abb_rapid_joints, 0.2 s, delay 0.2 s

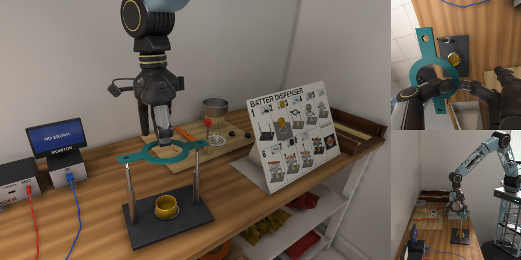R joints -9 37 -18 98 18 54 33, 720 -28 221, -10 8 -99, 63 -77 -13, 8, tips 0 -17 158, 30 94 176, 0 14 161, -30 94 177. Torso joints 547. Camera 465 406 520, 32 -82 -47, -93 -37 2
MoveAbsJ [-9.1,37.4,-18.1,97.9,18.2,54.1,32.5], vmax, fine, tool0;
g_MoveTo 7.7;
Set_thumb [0.0,-17.1,157.5];
Set_index [30.3,94.4,176.5];
Set_middle [0.0,13.9,160.6];
Set_ring [-30.3,94.3,176.5];
Set_torso [546.7];

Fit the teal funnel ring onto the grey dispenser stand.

MoveAbsJ [-9.8,37.9,-19.1,97.9,17.2,51.5,33.1], vmax, fine, tool0;
g_MoveTo 0.0;
Set_thumb [0.0,-12.0,154.2];
Set_index [30.3,93.8,176.4];
Set_middle [0.0,9.3,158.1];
Set_ring [-30.3,93.7,176.5];
